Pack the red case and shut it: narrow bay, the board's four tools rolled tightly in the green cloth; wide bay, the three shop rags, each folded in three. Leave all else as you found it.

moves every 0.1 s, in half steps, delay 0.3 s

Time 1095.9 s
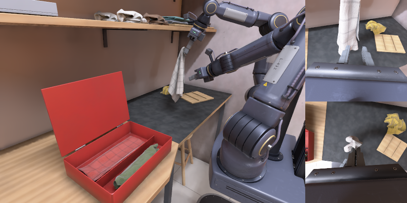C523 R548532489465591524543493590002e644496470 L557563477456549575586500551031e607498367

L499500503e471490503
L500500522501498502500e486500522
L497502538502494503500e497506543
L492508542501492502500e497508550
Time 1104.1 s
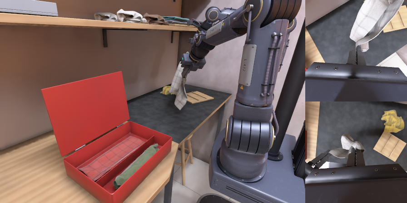C523 R554539496465591524543493590002e650496467 L544558472477578558597511523002e571491364

R509518489 L478470467476520507500e501500504
R509518489 L478470467476522504500e507500507
R512516492 L478472464476522504500e509500510
R513518494 L474472462476522504500e506500513
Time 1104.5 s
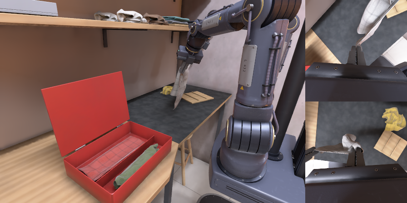C523 R556543495465591523543493590002e653497466 L539552465480586547598519506002e569491362

R515520497 L470472460476520504500e506500516
R518520502 L468472459478518503500e506500516
R518514509 L472480466485508503500
hold
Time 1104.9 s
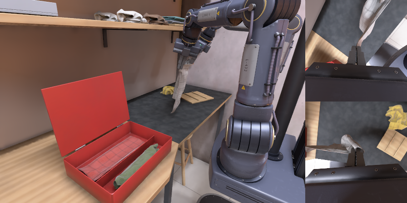C523 R557546492463590521542496591002e655497464 L536546460486592536597521485002e571491365

hold
hold
hold
L477494480496494505500
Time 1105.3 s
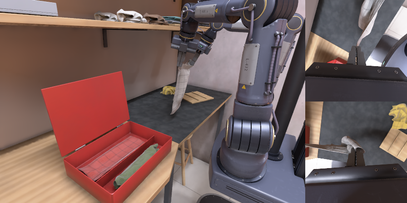C523 R557548490461590520541498591002e656497463 L535544457490595531595519475002e571491367

hold
hold
hold
hold
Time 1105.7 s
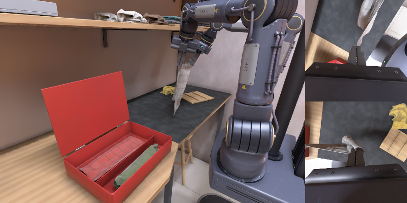C523 R557547490461590520541498591002e656497463 L535544457490595531595519474002e571491367

hold
hold
hold
hold
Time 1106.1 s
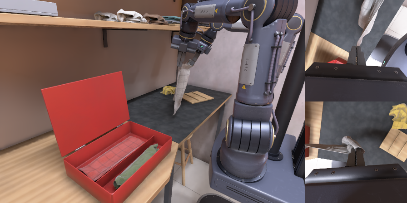C523 R557547490461590520541498591002e656497463 L535544457490595531595519474002e571491367

R513510508 L476490482496494508500
R508512494 L473484485493498512500e511500509
R503514486 L471480486492500513500e514502514
R502514482507502493500 L475480488493502512500e513502513
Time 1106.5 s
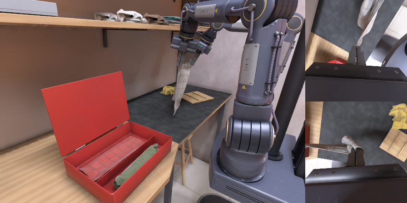C523 R557547490461590520541498591002e656497463 L535544457490595531595519474002e571491367

R499514477 L477480491495504513500e511500509
R497514473503498498500 L480478492495506513500e511500509
R493516471501492502500 L480478492495506513500e511502509
R490520468501484504500 L479480490495508513500e513502508
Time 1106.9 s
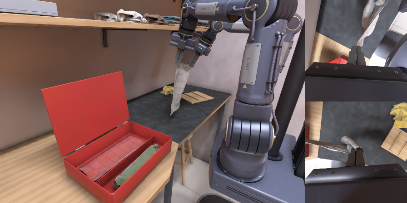C523 R555549485463590522542495591002e655497464 L532541457485595527592524469002e574492370

R490522463500480507500 L479480490495510513500e516500509
R489522462499478510500 L478478488495512513500e517500508
R489522462499476510500 L478478488496512515500
R489524462499476510500 L478476488494510516500
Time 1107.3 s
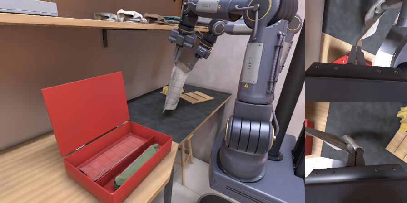C523 R552552478458589519535496594002e655497465 L529537456479595524588529462002e576492372

R489526462501476512500 L478476488494510516500
R493526464501478509500 L476476490495510513500
R499522477502486503500 L480478492498506511500
hold
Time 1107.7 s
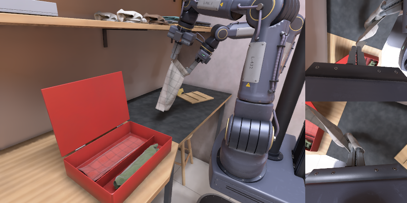C523 R548555470446584510520500598002e657497464 L526534455473594522580534451002e578492374

hold
hold
hold
R512518499502498492510
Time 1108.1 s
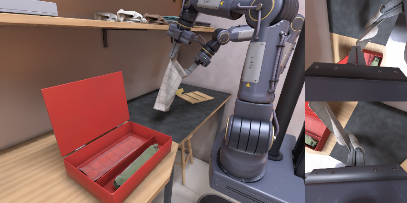C523 R546556466440580506512501599002e659498463 L525533454471594520576535446002e578492374

R512518499502498492507
hold
hold
hold
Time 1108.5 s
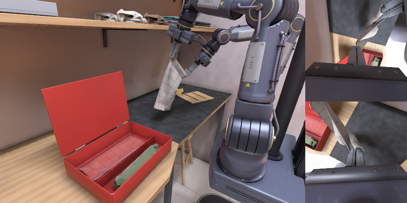C523 R546556466440580506512501599002e659498463 L525533454471594520576535446002e578492374

hold
R502500499
L502500499
hold
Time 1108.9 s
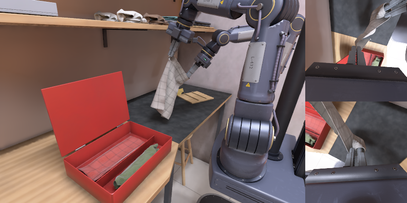C523 R548559466442581506511501599008e659498463 L523532454469593521576537447002e578492374

hold
hold
hold
hold
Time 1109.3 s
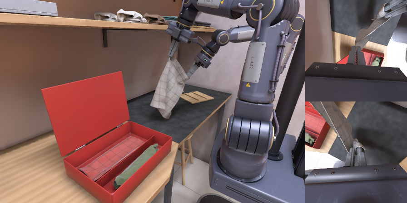C523 R548559466443582506511500599008e658497464 L523532454469593521576538448002e578492374

hold
hold
hold
hold
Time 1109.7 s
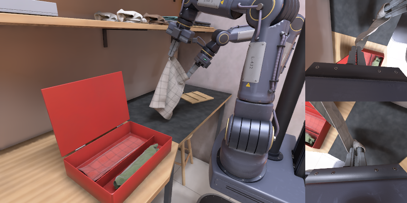C523 R548559466443582506511500599008e658497464 L523532454469593521576538448002e578492374

hold
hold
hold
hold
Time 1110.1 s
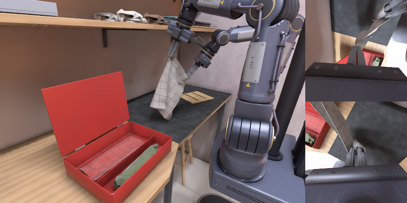C523 R548559466443582506511500599008e658497464 L523532454469593521576538448002e578492374

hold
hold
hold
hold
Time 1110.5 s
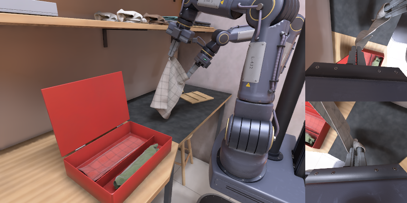C523 R548559466443582506511500599008e658497464 L523532454469593521576538448002e578492374

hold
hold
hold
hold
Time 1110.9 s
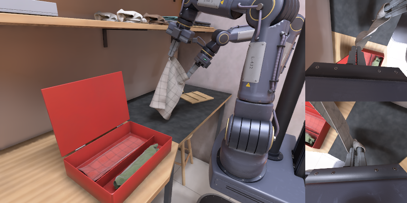C523 R548559466443582506511500599008e658497464 L523532454469593521576538448002e578492374

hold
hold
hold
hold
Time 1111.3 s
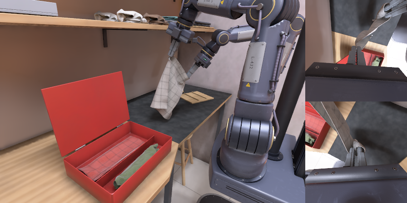C523 R548559466443582506511500599008e658497464 L523532454469593521576538448002e578492374

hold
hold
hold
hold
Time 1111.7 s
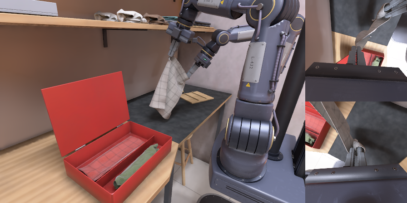C523 R548559466443582506511500599008e658497464 L523532454469593521576538448002e578492374

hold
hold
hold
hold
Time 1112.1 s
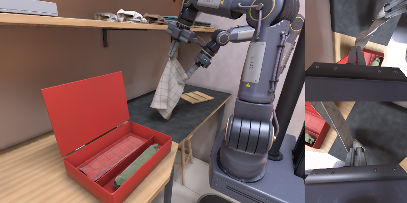C523 R548559466443582506511500599008e658497464 L523532454469593521576538448002e578492374

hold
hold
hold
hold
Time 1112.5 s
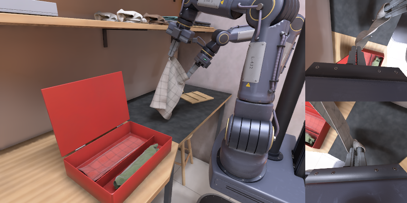C523 R548559466443582506511500599008e658497464 L523532454469593521576538448002e578492374

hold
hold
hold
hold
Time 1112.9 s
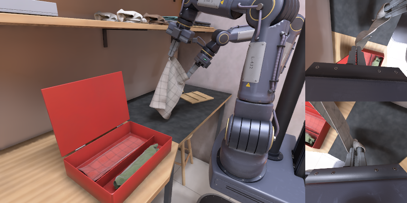C523 R548559466443582506511500599008e658497464 L523532454469593521576538448002e578492374

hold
R502498499500500500507
hold
hold
R501500497
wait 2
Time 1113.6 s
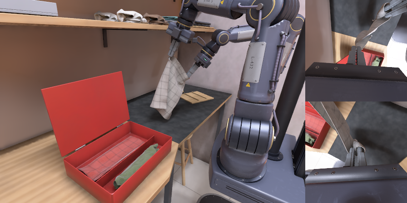C523 R548558466443582506511500599008e658498464 L523532454469593521576538448002e578492374

R501498497500500500507
hold
R504498499501500502503
R515500504500494507500
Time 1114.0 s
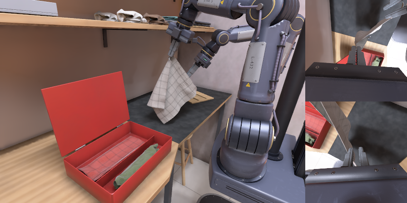C523 R548559466443582506511500599015e658497464 L523532454469593521576538448002e578492374

R530500509499488513500
R538498513500486514500e557518466
R539498512500486514505
R537498511500486514500
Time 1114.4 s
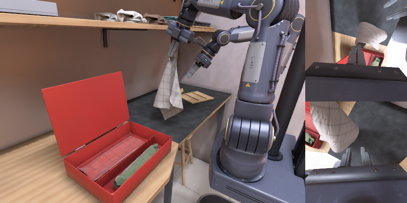C523 R549559467441581505510500600025e660498463 L523532454469593521576538448002e578492374

R537498511501484516500
R538500513501486516500
R537500511500488514500
R523498506499492510500
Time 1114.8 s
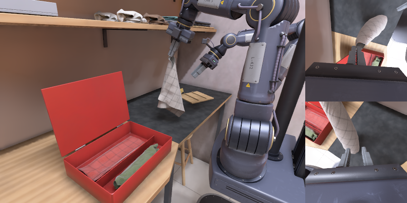C523 R556559470433574499499501600030e672502457 L523532454469593521576538448002e578492374

R508500502501496504503
hold
hold
R501498497
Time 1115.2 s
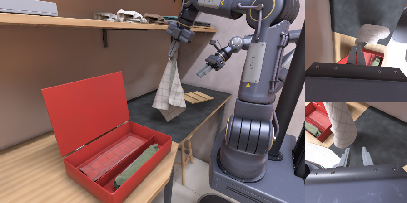C523 R563558472426567492490501600030e681508456 L524532454469593521576538448002e578492374

hold
hold
hold
hold
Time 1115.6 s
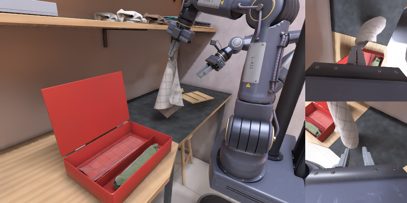C523 R563559472426566492490500599033e681508456 L523532454469593521576538448002e578492374

hold
hold
hold
hold
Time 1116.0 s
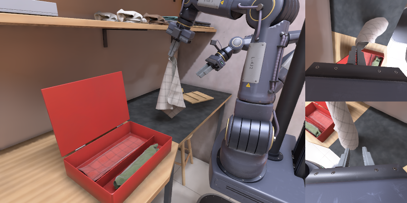C523 R563559472426566492490500599033e681508456 L523532454469593521576538448002e578492374

hold
hold
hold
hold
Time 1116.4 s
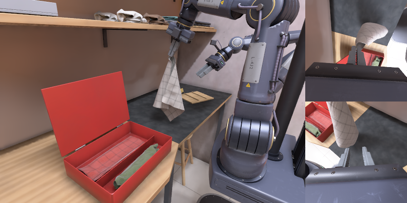C523 R563559472426566492490500599033e681508456 L523532454469593521576538448002e578492374

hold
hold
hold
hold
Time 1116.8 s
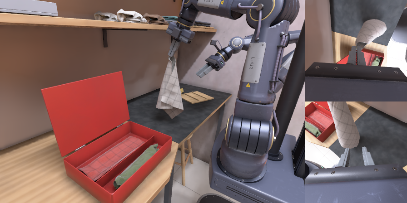C523 R563559472426566492490500599033e681508456 L523532454469593521576538448002e578492374

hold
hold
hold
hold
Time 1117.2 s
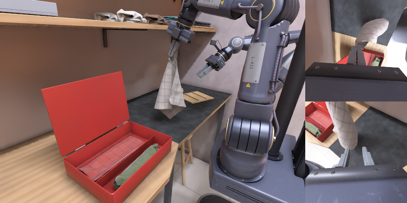C523 R563559472426566492490500599033e681508456 L523532454469593521576538448002e578492374

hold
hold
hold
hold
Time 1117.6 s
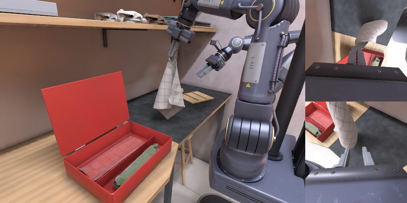C523 R563559472426566492490500599033e681508456 L523532454469593521576538448002e578492374

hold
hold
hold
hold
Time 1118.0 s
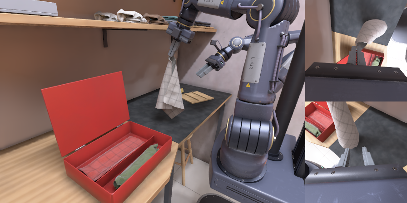C523 R563559472426566492490500599033e681508456 L523532454469593521576538448002e578492374

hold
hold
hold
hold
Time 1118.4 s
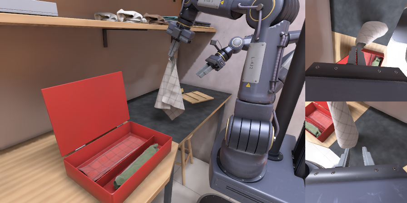C523 R563559472426566492490500599033e681508456 L523532454469593521576538448002e578492374

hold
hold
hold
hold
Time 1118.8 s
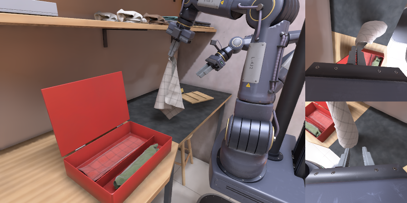C523 R563559472426566492490500599033e681508456 L523532454469593521576538448002e578492374

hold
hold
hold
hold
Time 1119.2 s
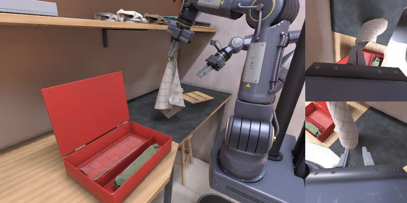C523 R563559472426566492490500599033e681508456 L523532454469593521576538448002e578492374

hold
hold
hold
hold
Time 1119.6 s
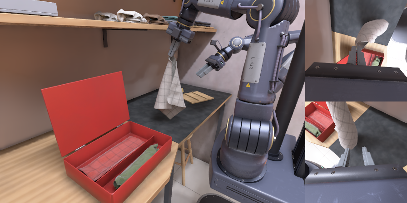C523 R563559472426566492490500599033e681508456 L523532454469593521576538448002e578492374

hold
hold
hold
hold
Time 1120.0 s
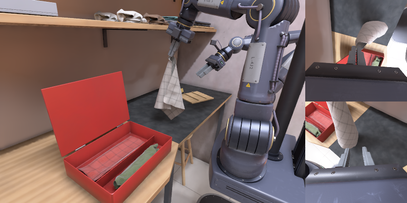C523 R563559472426566492490500599033e681508456 L523532454469593521576538448002e578492374

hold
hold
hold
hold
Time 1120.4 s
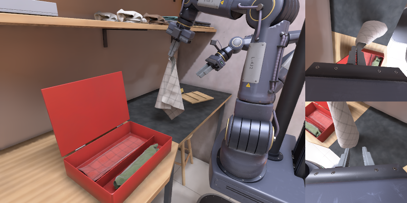C523 R563559472426566492490500599033e681508456 L523532454469593521576538448002e578492374

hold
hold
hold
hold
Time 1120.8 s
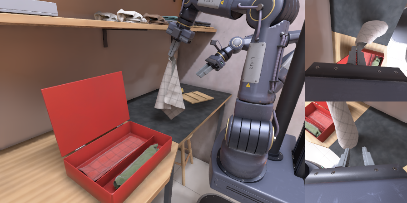C523 R563559472426566492490500599033e681508456 L523532454469593521576538448002e578492374

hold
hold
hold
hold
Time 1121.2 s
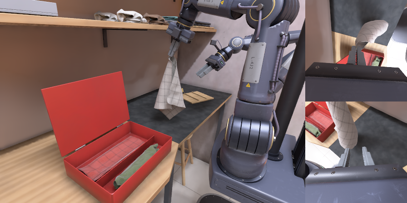C523 R563559472426566492490500599033e681508456 L523532454469593521576538448002e578492374

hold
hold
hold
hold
